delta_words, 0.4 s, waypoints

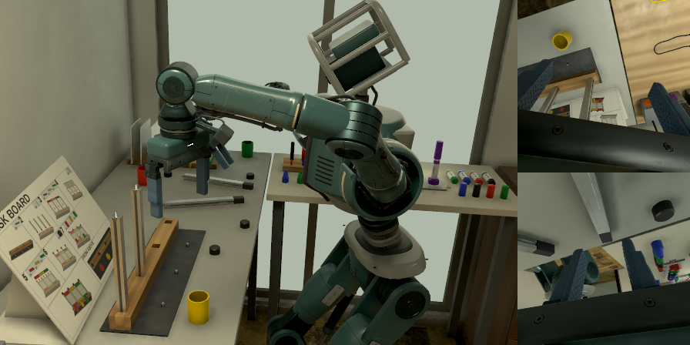R -88 678 1772, 59 79 -18, 30 0 96, 42. L -126 403 870, 0 100 0, -56 0 -83, 110. Base. Camera 763, 1 37 93, 100 -3 0

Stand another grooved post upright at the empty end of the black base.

R down 37 near 2 tipaway 0 close 4 L right 0 B500500500
